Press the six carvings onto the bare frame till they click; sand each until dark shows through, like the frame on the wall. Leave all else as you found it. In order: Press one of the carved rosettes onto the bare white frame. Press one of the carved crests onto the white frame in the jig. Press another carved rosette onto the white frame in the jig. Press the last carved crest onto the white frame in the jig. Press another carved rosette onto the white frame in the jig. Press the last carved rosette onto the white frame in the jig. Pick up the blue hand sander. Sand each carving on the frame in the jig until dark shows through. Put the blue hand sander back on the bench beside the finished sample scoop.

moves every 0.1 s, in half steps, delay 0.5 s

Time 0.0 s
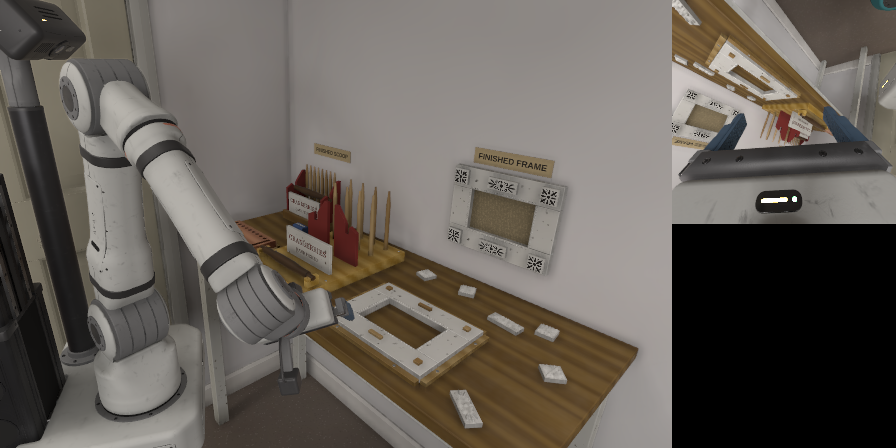C522 R497606398524563574407536500110e423518404

hold
R500500500500498498500
R504498502496492494500
R510496508489484486500
R517494513483470479500
R521492517476458469500
R529488521470446461500
R533484528466436454500
R540480534463426448500
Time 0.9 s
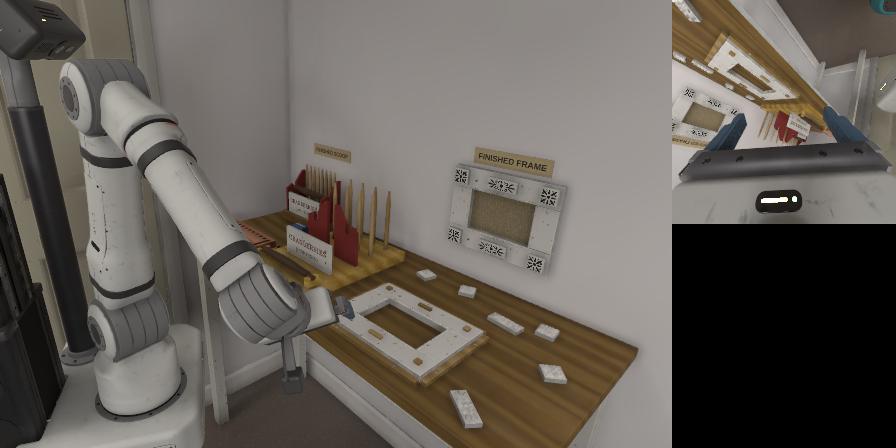C522 R498605399523564573409540493110e423518405

R544474538463418444500
R548470544465412442500
R548464548465410440500
R549462552465410442500
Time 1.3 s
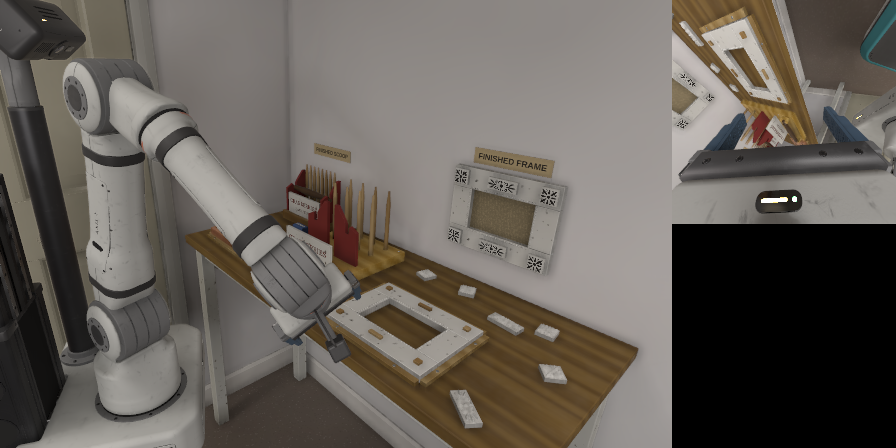C522 R503603403515573567432556454110e424518407

R547458556467410444500
R543458556469414447500
R539458554474422453500
R530458551476432459500
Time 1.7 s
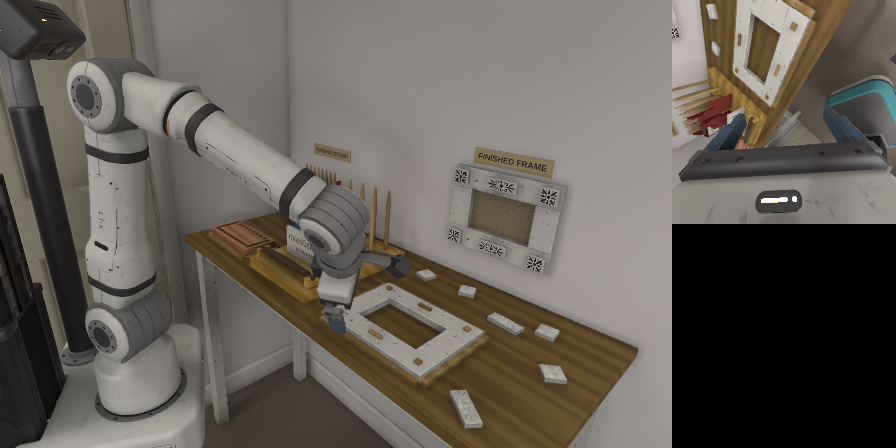C522 R513597412510584554498554416110e424518410

R526464543480442467500
R518472535485456475500
R513480523489470483500
R507490512496484490500
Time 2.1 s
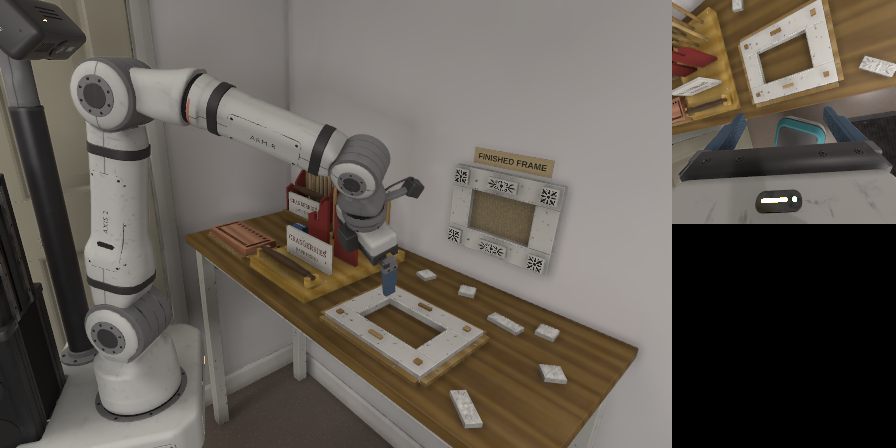C522 R521589424514590541564524427110e423517413

R502496504
hold
hold
B502500500
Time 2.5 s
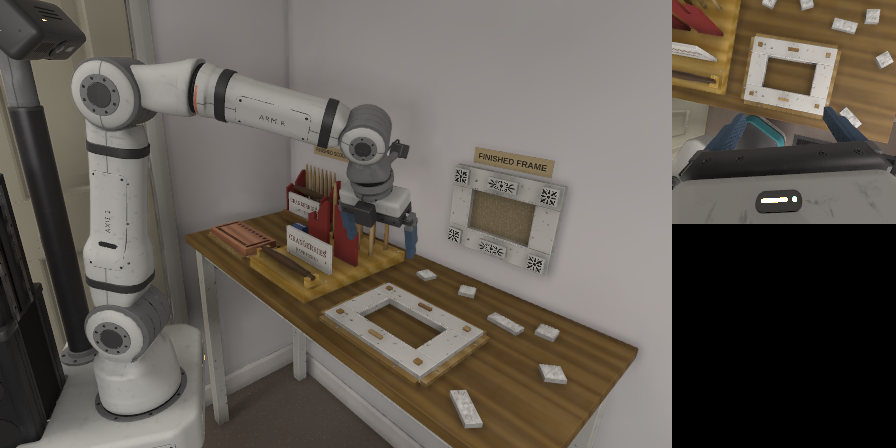C522 R526583431519592536587502451110e422517415

B511500500
B522500500
B529500500
B528500500
B519500500
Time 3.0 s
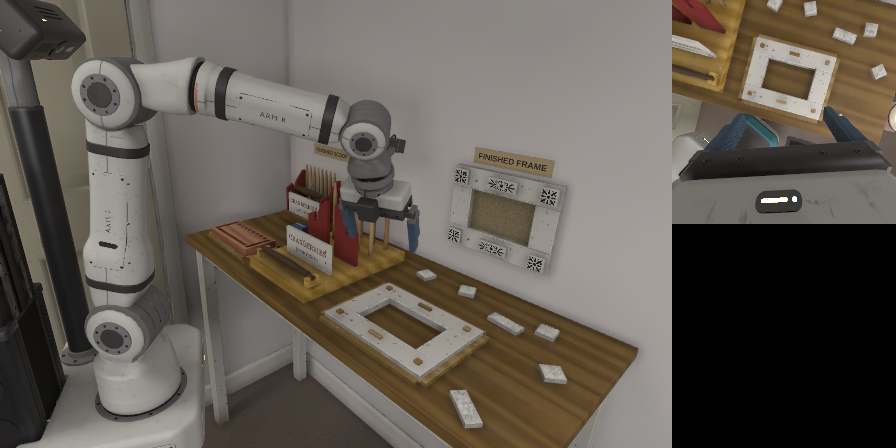C522 R526582432519591536588500453110e423517415

hold
hold
hold
hold
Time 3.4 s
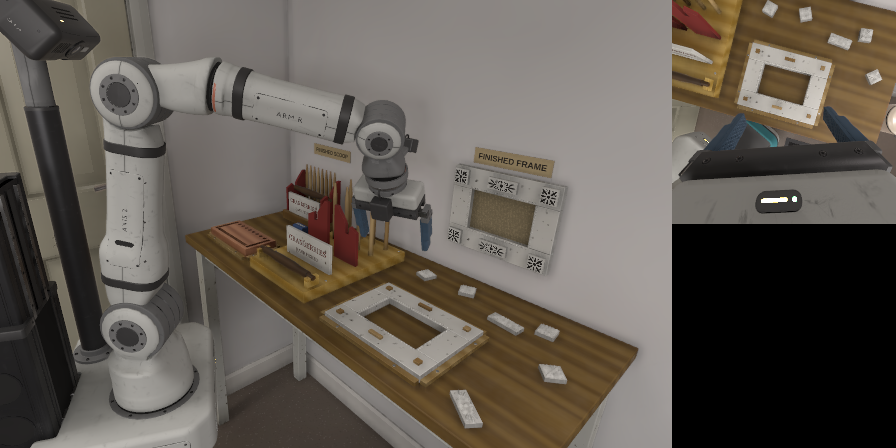C522 R535582434519591536588500453110e432517417

hold
hold
R510506498500504500460
R524516495500512500460
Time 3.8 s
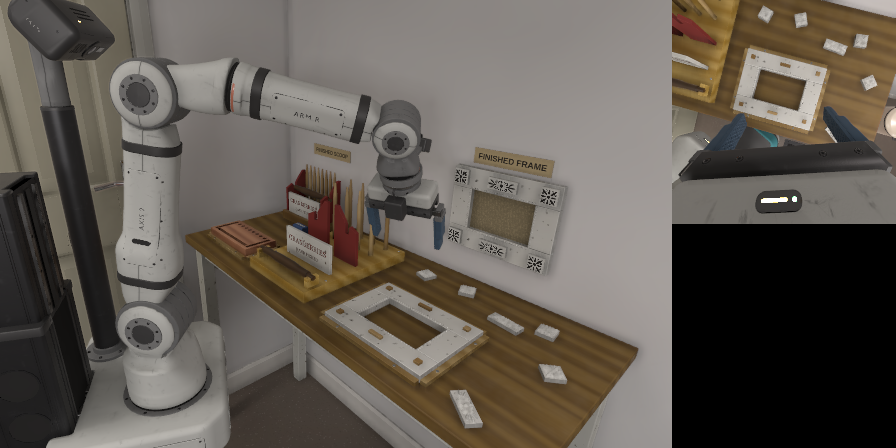C522 R537582435519591536588500453110e434517418

R546530490500522500460
R563542485500530500460
R577552482500536500460
R583558480500538498500
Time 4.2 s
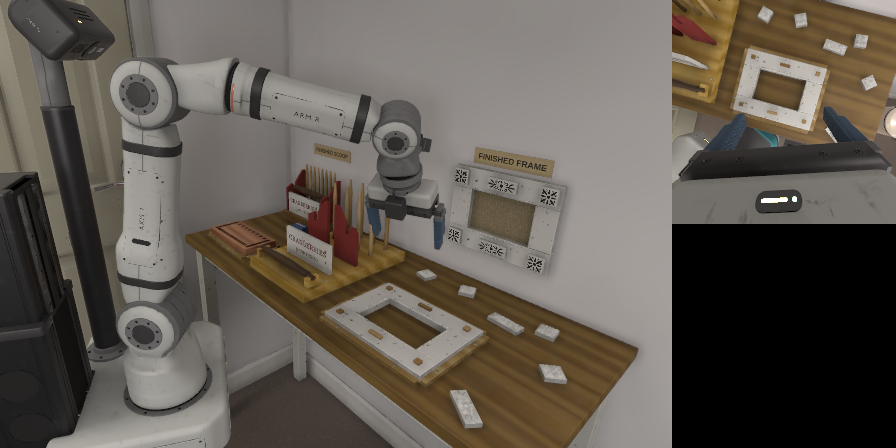C522 R538582435519591536588500453110e435517418

R585558478500540498500
R585558478500540498500
R585558478500542500500
R585558478500542498500
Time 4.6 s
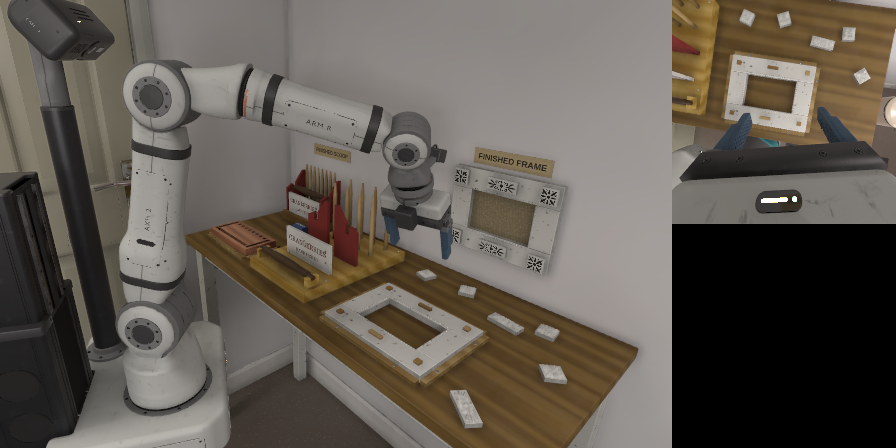C522 R548589433524591533579501439084e444519418

R585558478500540498500
R585558478500540498500
R585558480500542498500
R585558480498542498500
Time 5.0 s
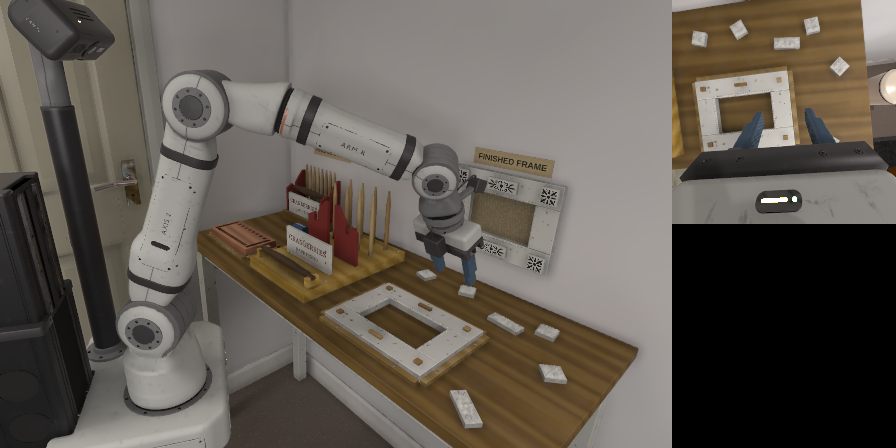C522 R565601429533591525559501419058e458523417

R583556478498540500500
R583556476500540500500
R579556478500538498500
R573554480500536498500
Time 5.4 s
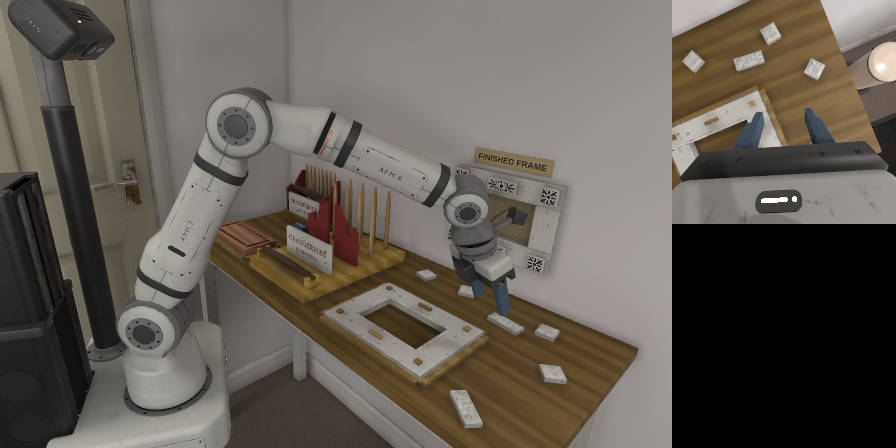C522 R583613424539591514533501406058e474531417

R555544485500528498500
R537536488500520498500
R518520495
R506512500
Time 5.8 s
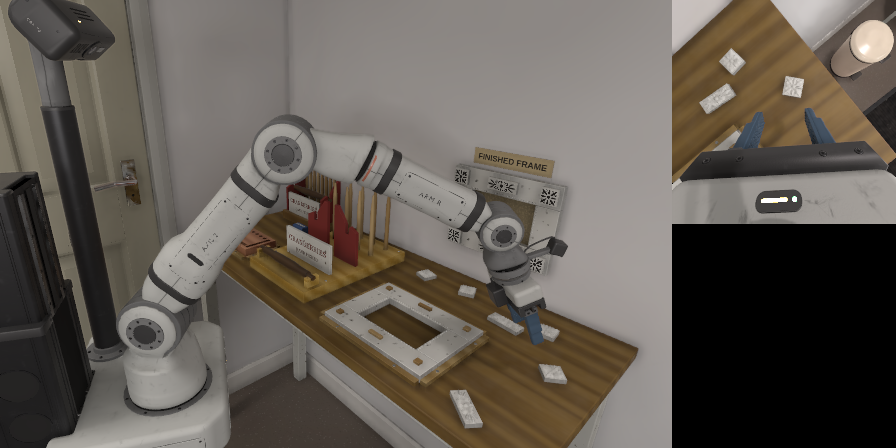C522 R600625420541591502505501400058e490543418

R500502500498500500500
hold
R500500500500500500500
hold
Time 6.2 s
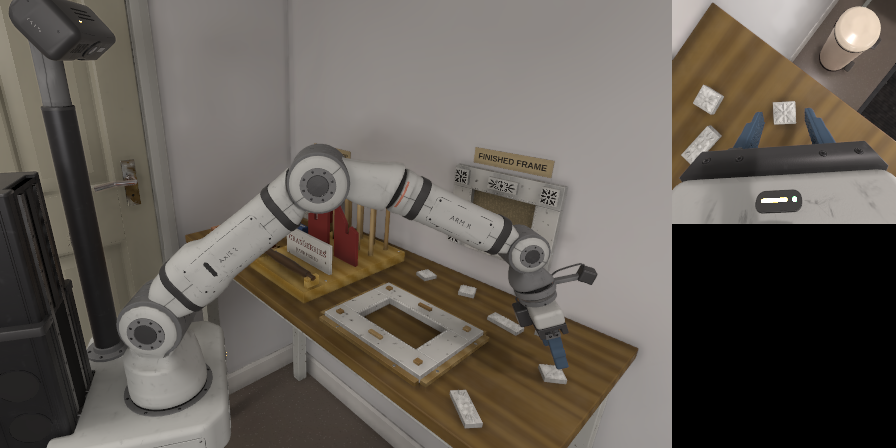C522 R610634417542591495487501401058e498551419

hold
R500508500
R500518502
R502532502
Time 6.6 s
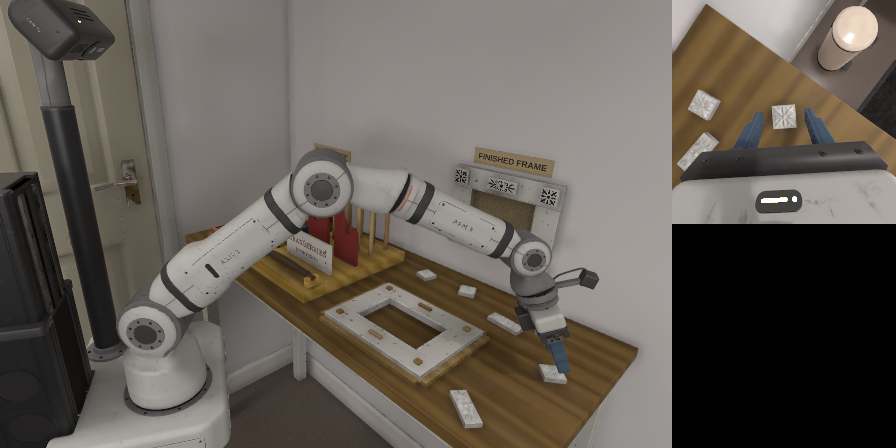C522 R611635417542591494486500401058e498551419

R502538502
R500532500
R500520500
hold
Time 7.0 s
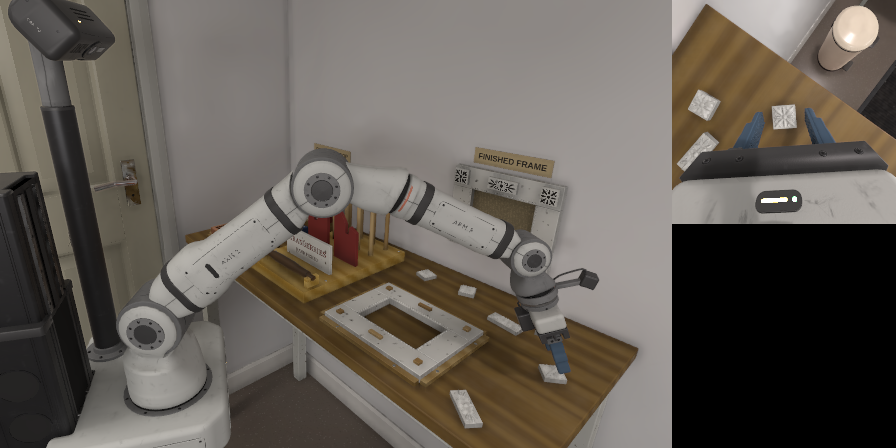C522 R611636417542591494486500401058e499552419

R500504500
hold
R498500500500500500460
R500500500500500500460
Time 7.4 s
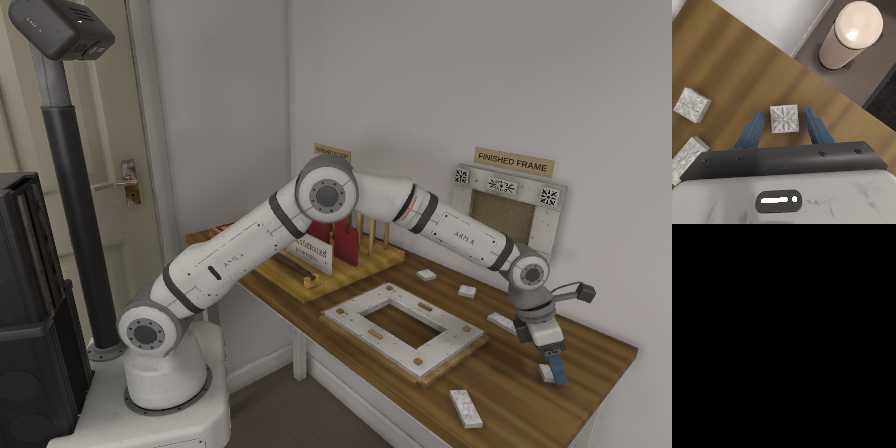C522 R611643418542591494486500401058e501554419

R500498500500500500460
R500498500500500500460
R498500500500500500460
R498500500500500500490
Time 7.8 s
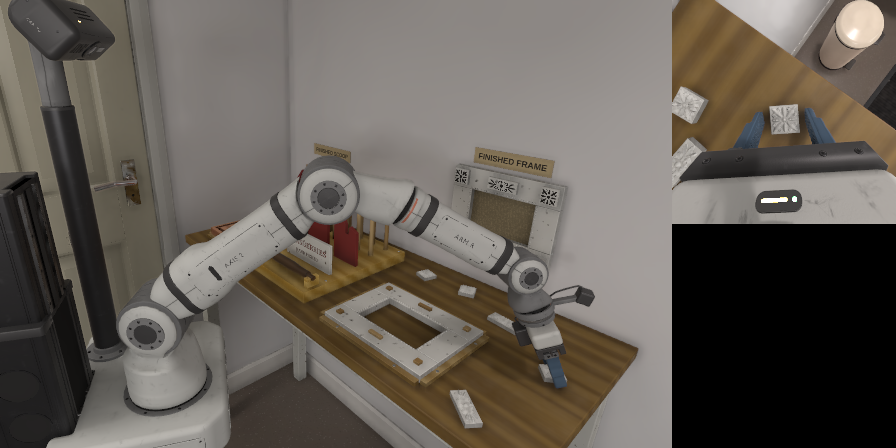C522 R611644418542591494486500401058e501554419

R500496500500500500490
R500488500500500500490
R490476500500496500500
R476464501500490500500
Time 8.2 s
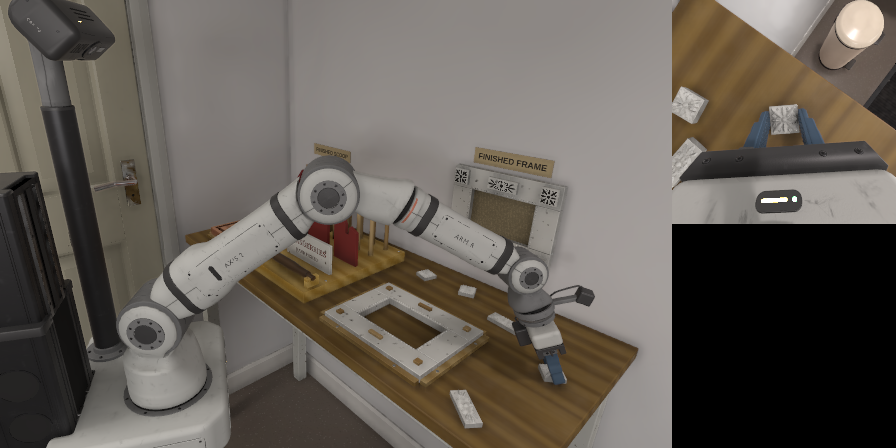C522 R611644418542591494486500401039e501554419

R458456500500482500500
R438456503500474500500
R420464504502468500500
R408472504502464500500
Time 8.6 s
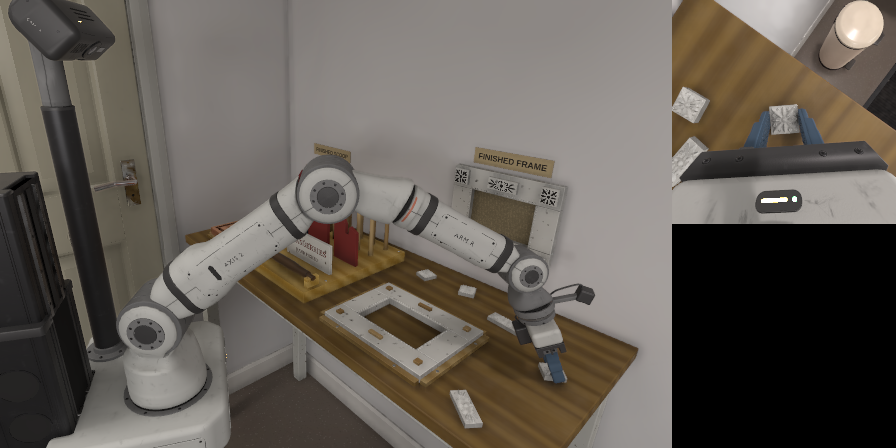C522 R611641418542591495487500401039e500553419

R402482505500464500500
R398490507500462502500
R398494505500462502500
R398494503500462502500
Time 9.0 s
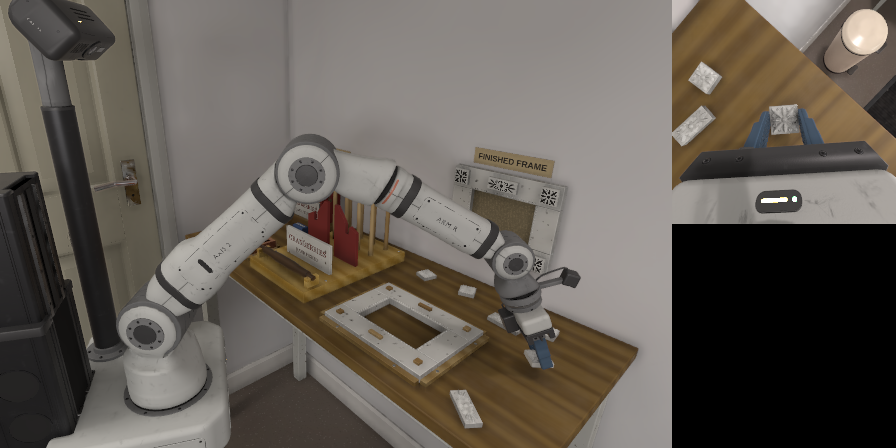C522 R599633418542591502504500400039e489542417

R398492505500462500500
R398492507500462500500
R402494505500464502500
R410496504500466502500
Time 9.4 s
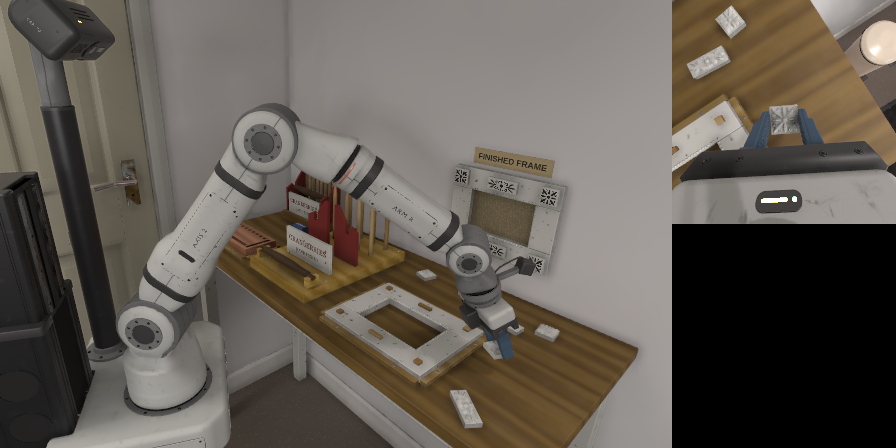C522 R579631419540590513530500405039e474531415

R426500504500472502500
R448506503500480500500
R470508501500488500500
R488508499
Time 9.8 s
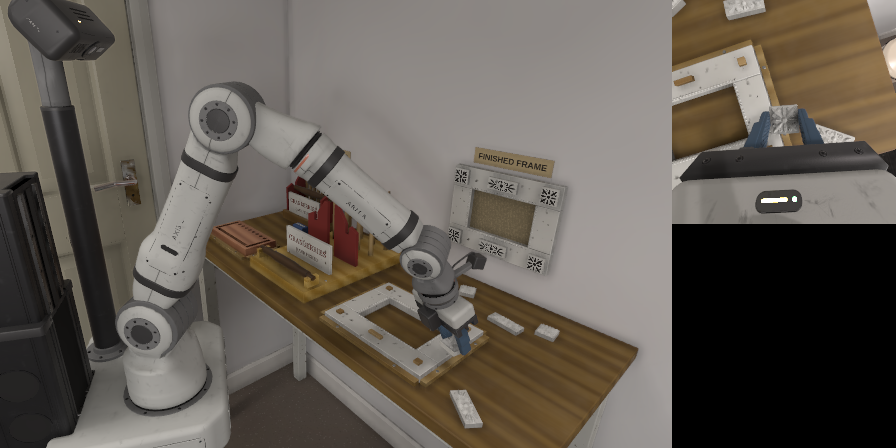C522 R558629420536590523554500416039e460524414

hold
R500502500
hold
hold
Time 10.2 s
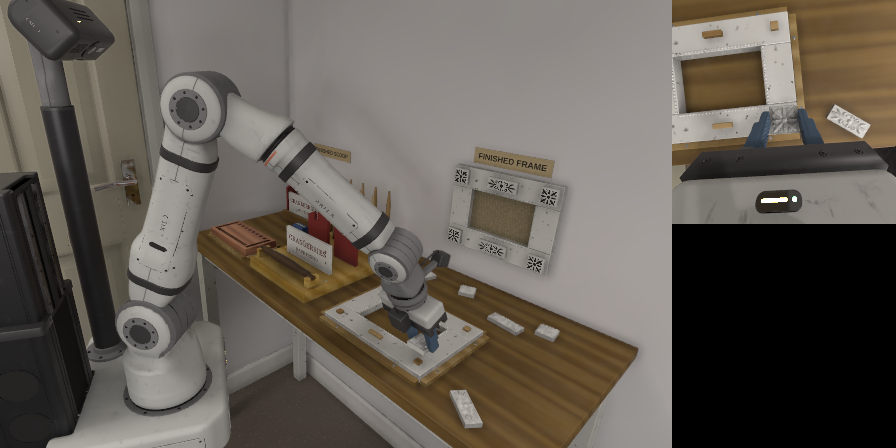C522 R546630420532590528566500425039e453522414

hold
R502510500
R504520500498500500500
R504532500
R502534500
R500532500
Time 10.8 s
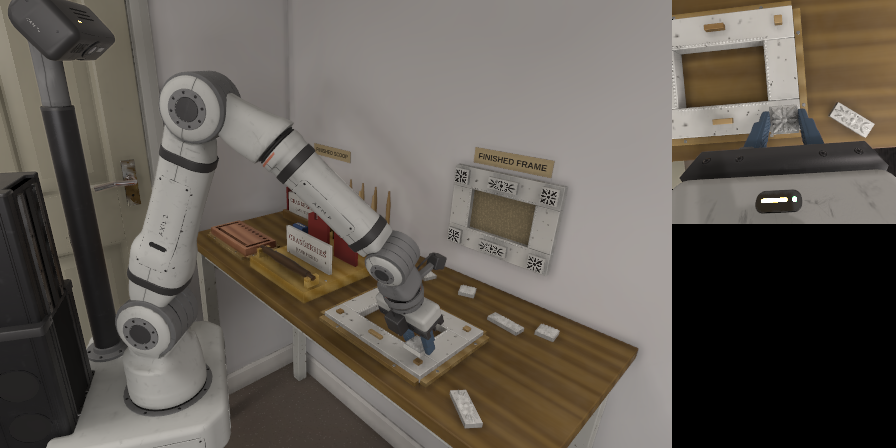C522 R546631420532591528566500425039e453522414

R500526500
R500524502
R502524502
R502530502
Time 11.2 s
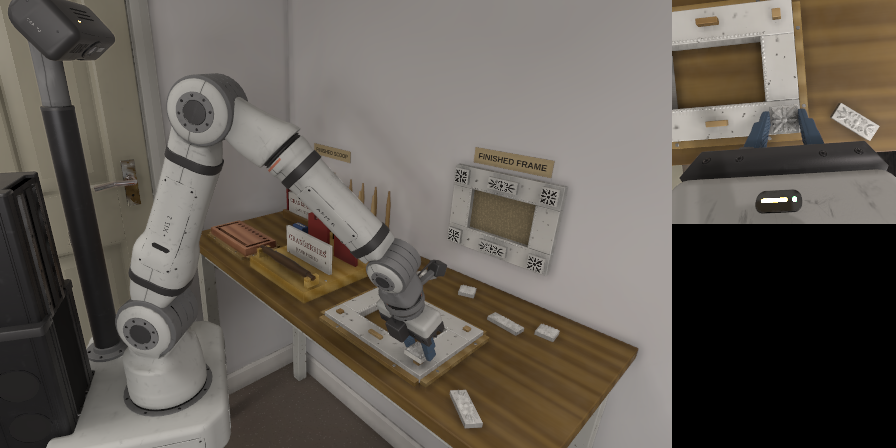C522 R546636420532591528567500425039e457523414

R504532504
hold
hold
R502524502
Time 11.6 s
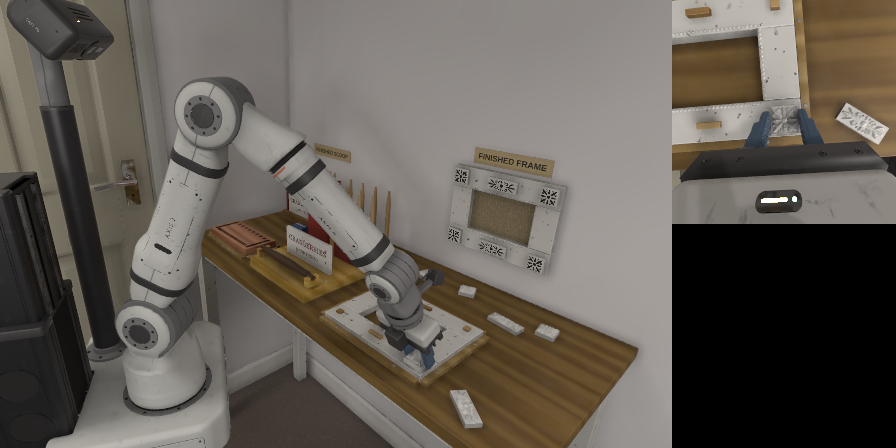C522 R546639420532590528566499425039e459524413

R500514502
R500506500
R500500500
R500496500
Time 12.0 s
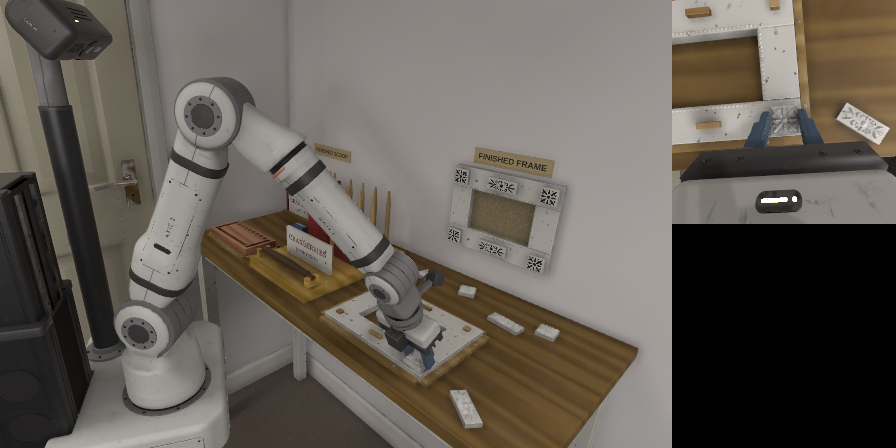C522 R546639420532590528566499425039e460524413

hold
R500494500
hold
hold
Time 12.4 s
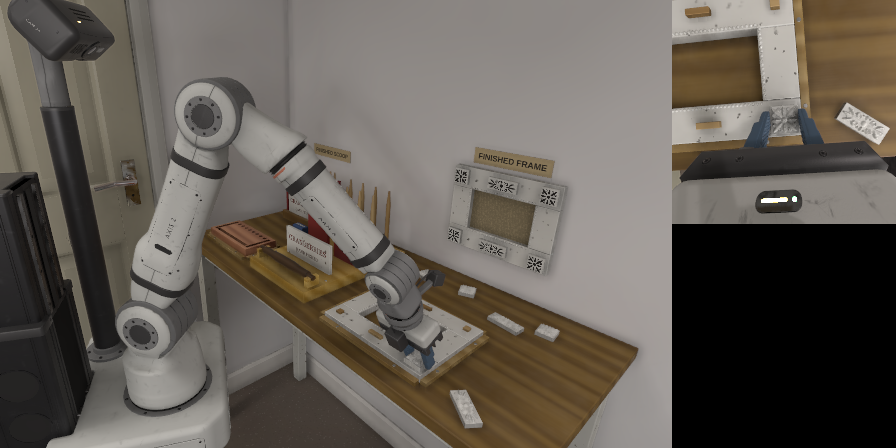C522 R546639420532590528566500425039e459524413

hold
R498500500500500500513
R498502500
hold
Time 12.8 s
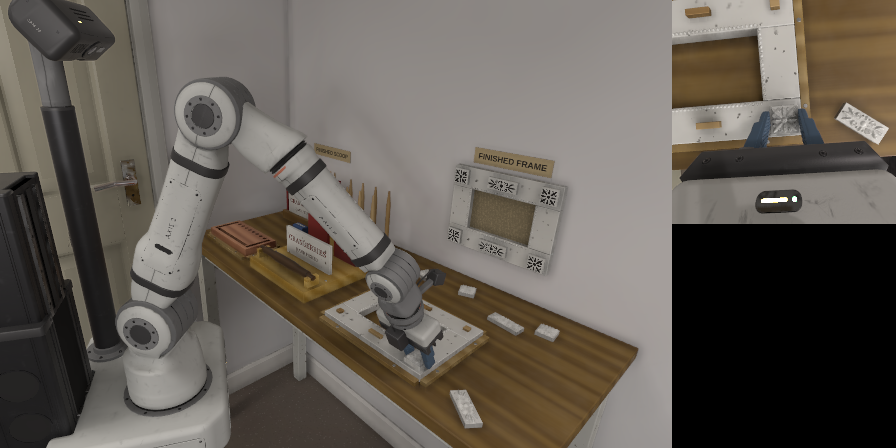C522 R547639420532591528566500425039e459524413

hold
R500494498
R502486496500502500540
R508474490500508500540
R513468481500514502533
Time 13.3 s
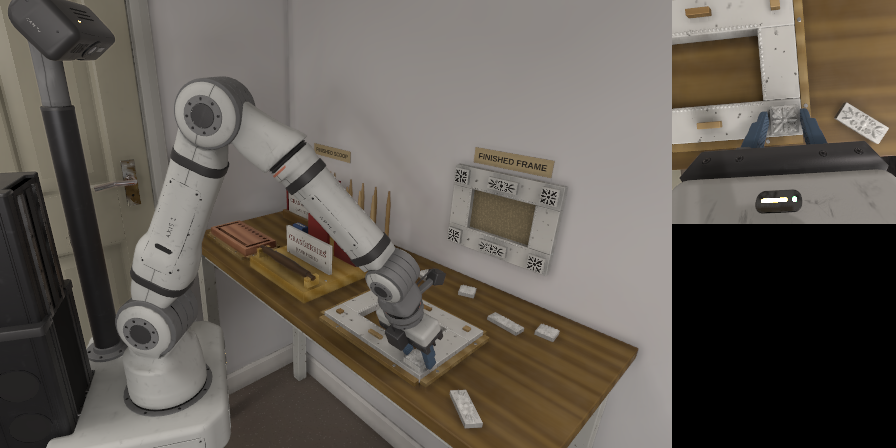C522 R546639420532591527566499425052e459524413

R520468467500524502500
R530470457500532500500
R534478448498536500500
R535486446498538502500
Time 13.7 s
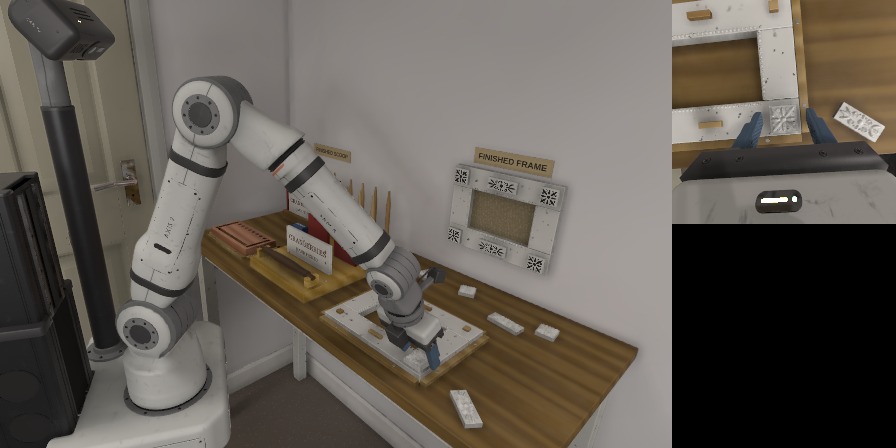C522 R547636419532591527565499424070e457523413

R535498444500538502500
R535508444500538502500
R533514446498536502500
R530518453498532502500
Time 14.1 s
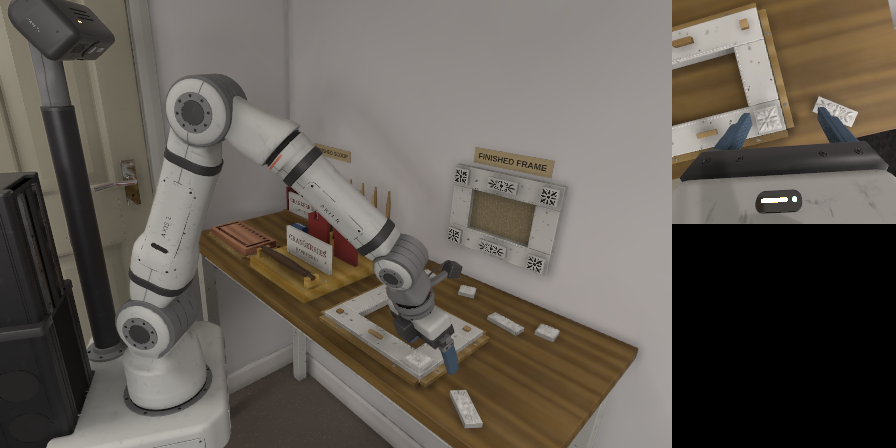C522 R552630411536591520548500412094e456523412

R522520465500524500500
R515520477500518500500
R508514490
R502508496
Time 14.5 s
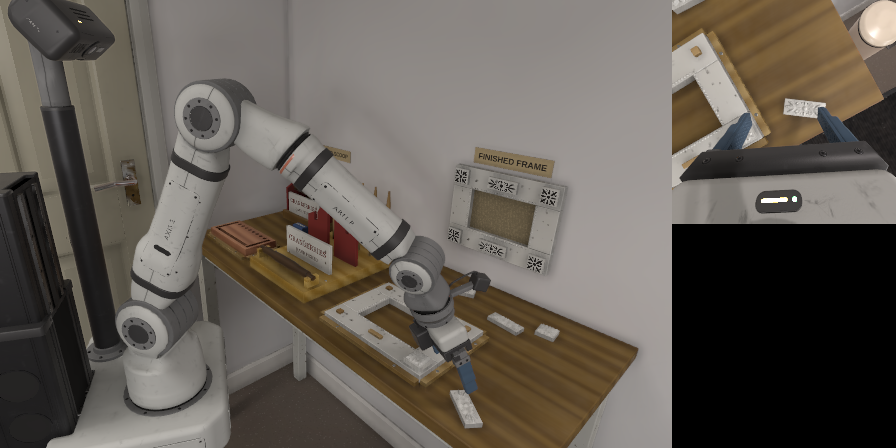C522 R560631400538592509523500403094e461525410

hold
R498502500
hold
hold
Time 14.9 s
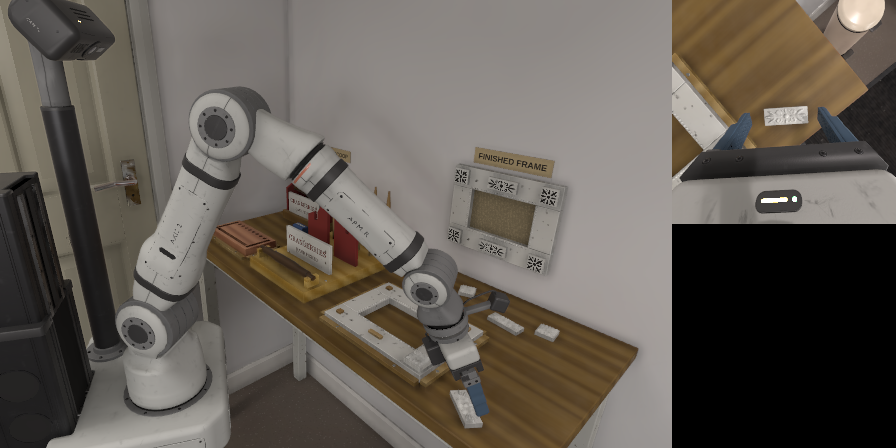C522 R563635395539592504510500400094e466527409

R500508500
R500518500
R500532500
R500536500
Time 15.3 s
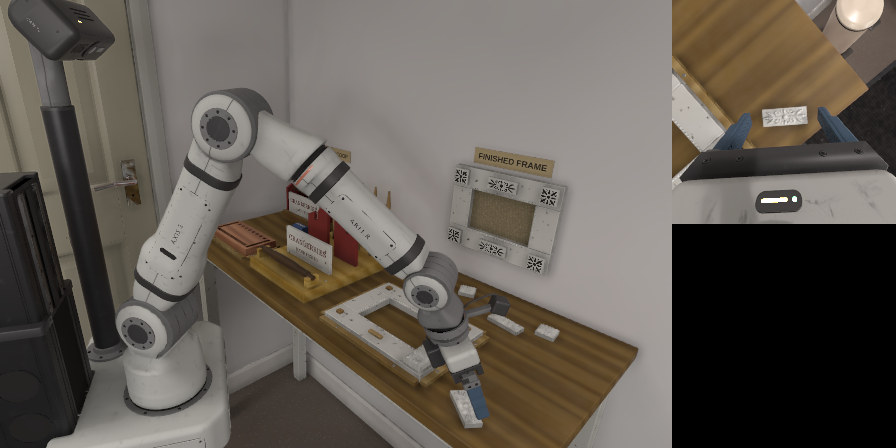C522 R563635395539592504510500400094e466527408

R502532500
R502520500
R500510500
hold
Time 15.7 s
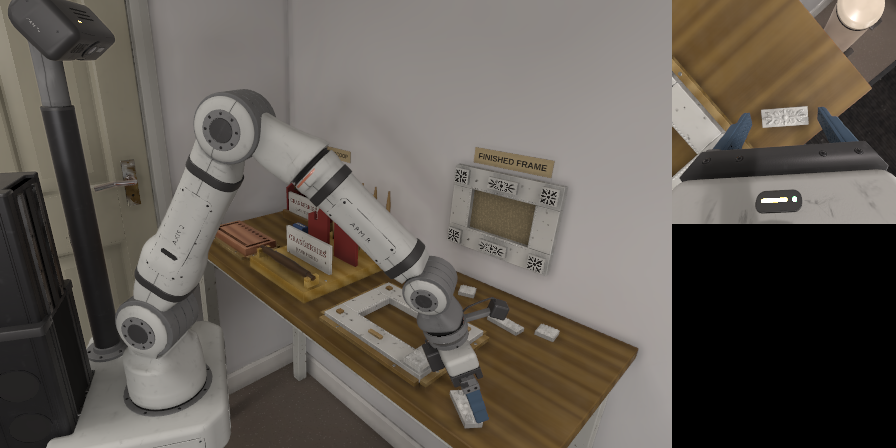C522 R563639395539592504510500401094e468528408

hold
R500500500500500500460
R500500500500500500460
R500500500500500500460
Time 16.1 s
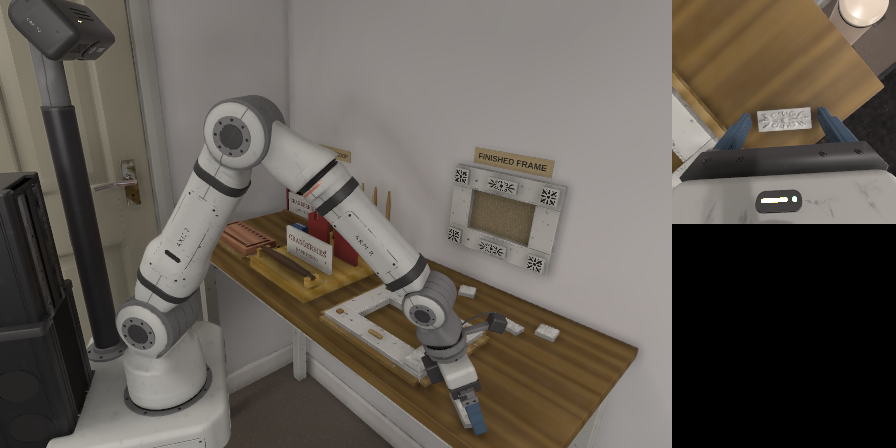C522 R563644395539592504510500400094e471530407

R500498500500500500460
R498498500500500500490
R500500500500500500490
R500500500500500500490
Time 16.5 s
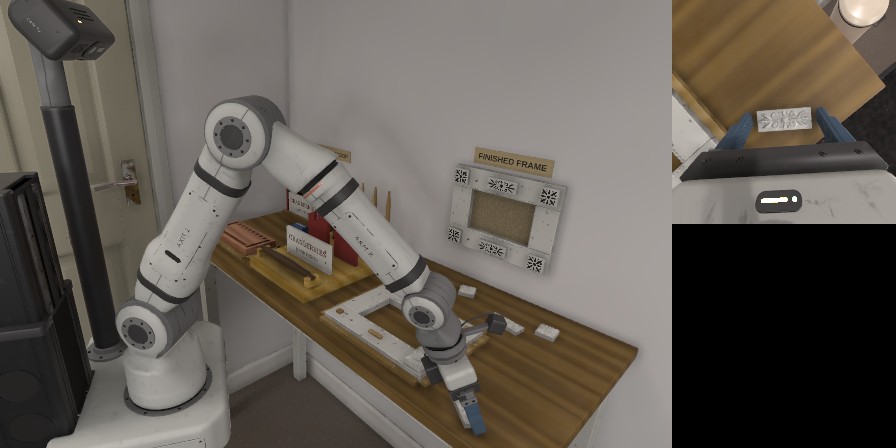C522 R563644395539592504510500400081e471530407

R500494500
R496482504
R489470513500494500500
R479460527500488500500
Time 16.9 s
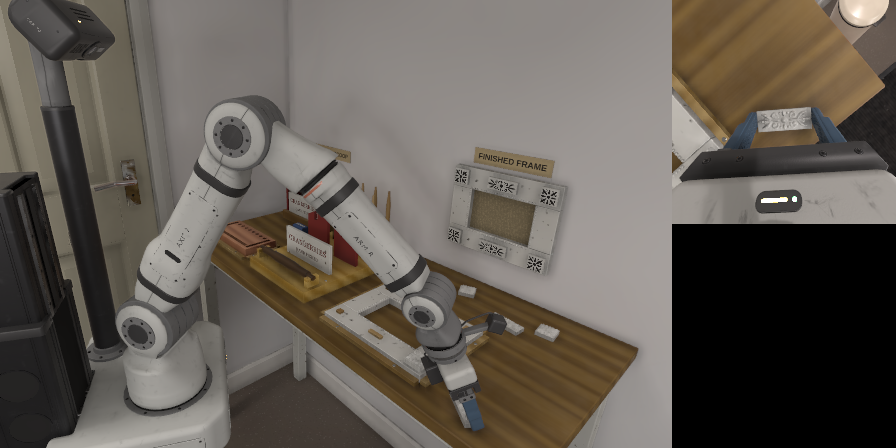C522 R563644395539592504510500400075e471530407

R466456546500480500500
R455456562500474500500
R444468575500470500500
R438478583500468500500
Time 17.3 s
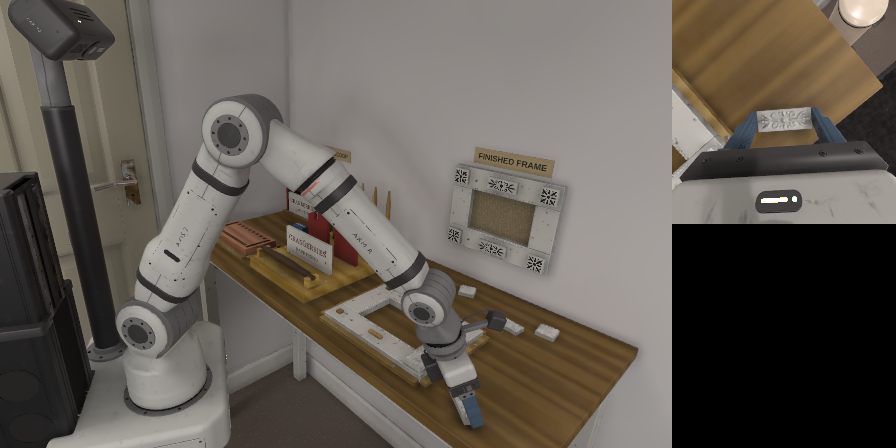C522 R563641396539592504511500401075e468528408

R434486587500468500500
R434488589502468502500
R432492587502466502500
R434492587502466502500
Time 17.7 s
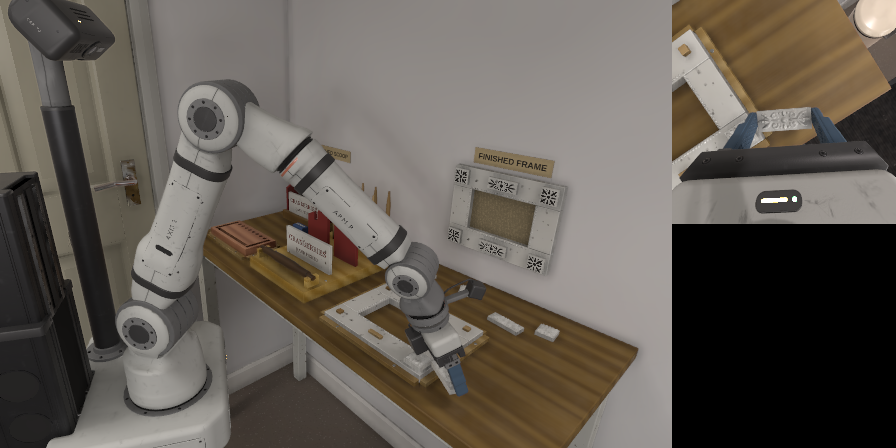C522 R554632407538592511528500404075e457523413

R438494579500470500500
R445496571500474500500
R460502552500480500500
R476506533502486502500
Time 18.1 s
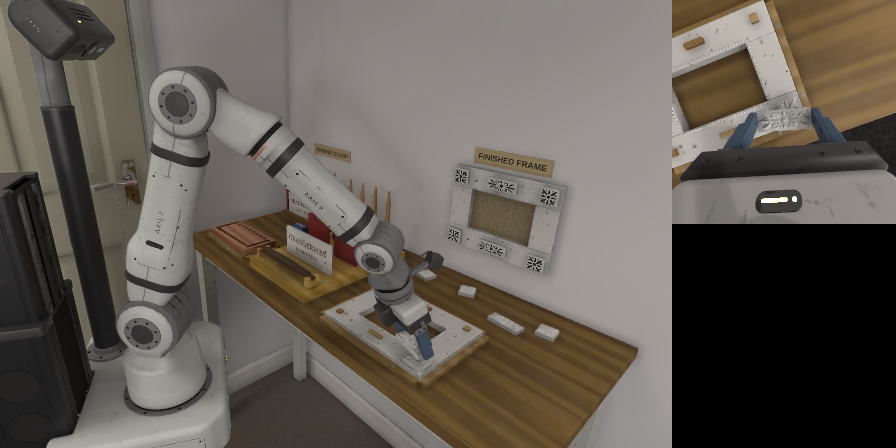C522 R540630425534592519549500413075e446519417

R489508517
R496506506
hold
hold
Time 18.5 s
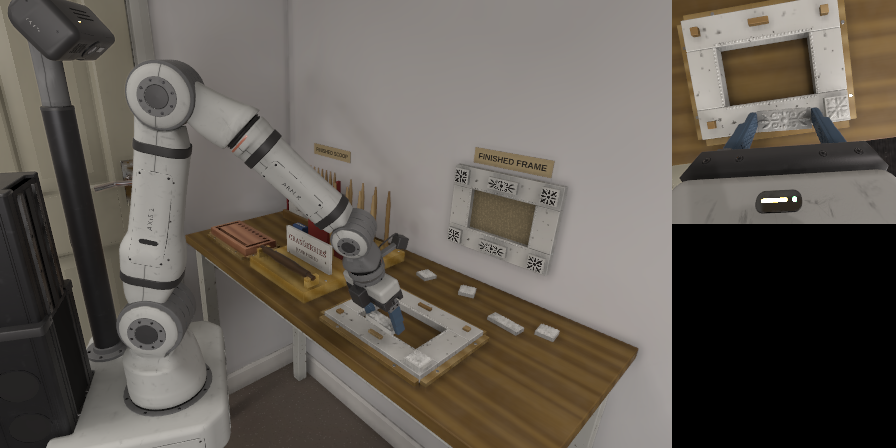C522 R529629440530592525564499424075e438518420

R500500498
hold
R500502500
R500510500
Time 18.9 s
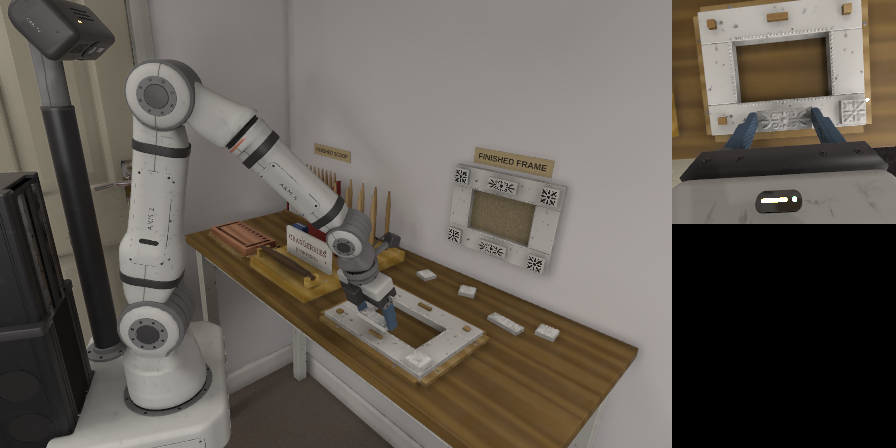C522 R527631442529592526567500425075e438518420

R500520500500500498500
R502528500
R500534502
R502532502
R500526500
R500524500
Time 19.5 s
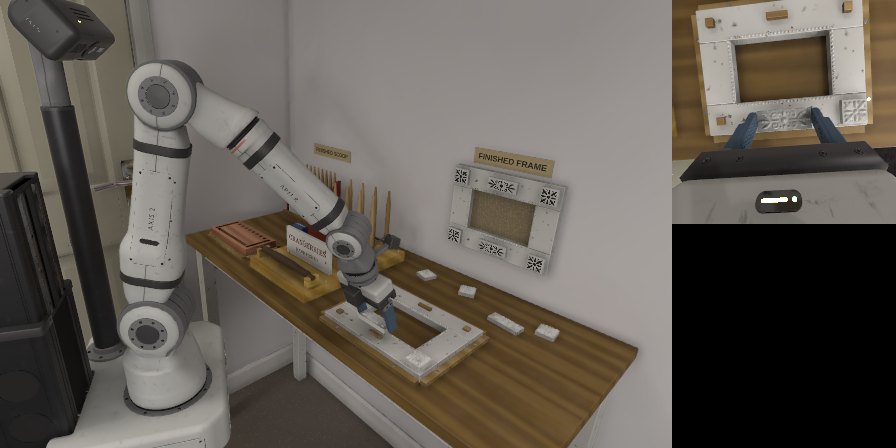C522 R527633442529592526567500425075e439518420

R502522502
R502528502
R502530502
hold
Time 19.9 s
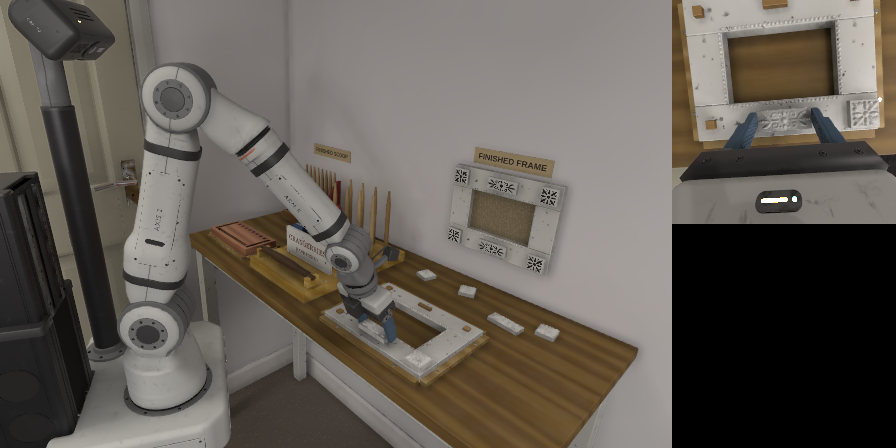C522 R527639442530592526567500425075e444519420

hold
R502522502
R500514500
R500506500
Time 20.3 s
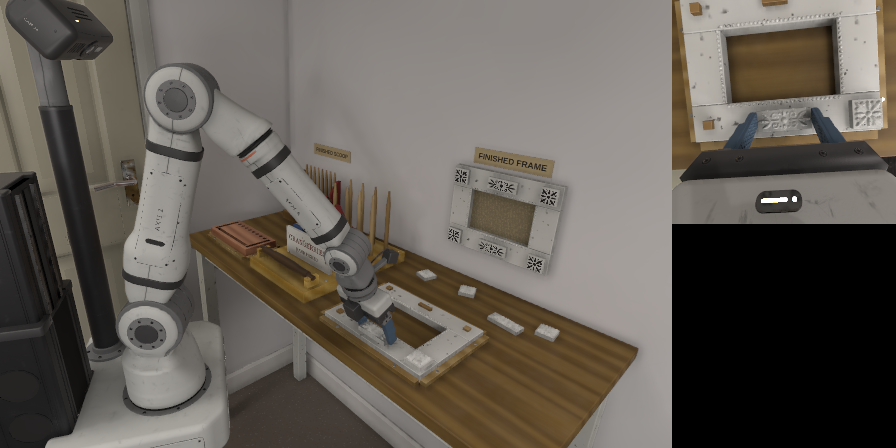C522 R528639442530591527567500425075e445519420

R500500500
R500498500
R500496500
R500496498498500502500
hold
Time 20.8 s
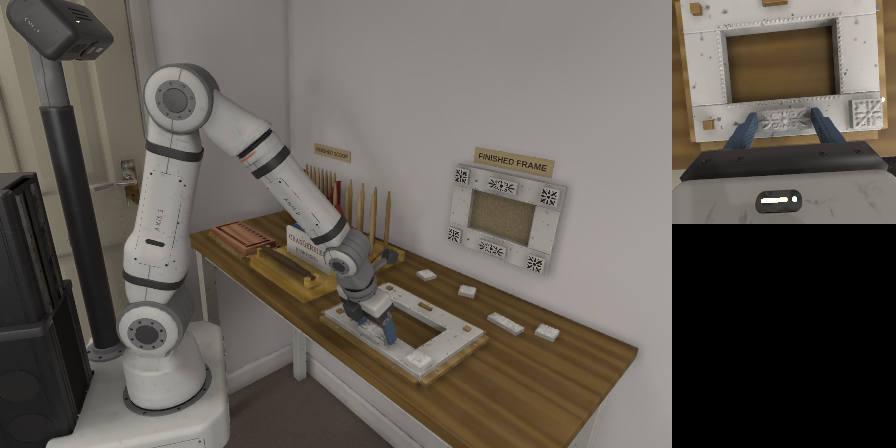C522 R528639442530591527567500425075e445519420

hold
R498498500
hold
hold
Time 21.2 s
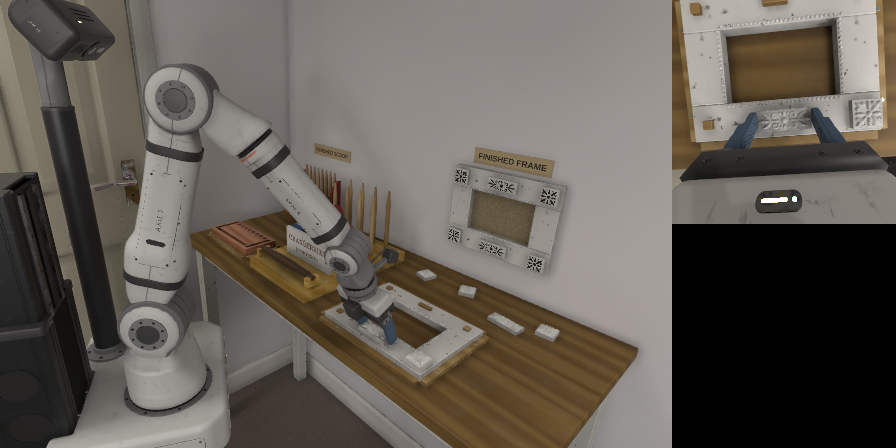C522 R528639442530592526567500425075e444519420

R500500500500500500513
hold
R500502500
R500504500
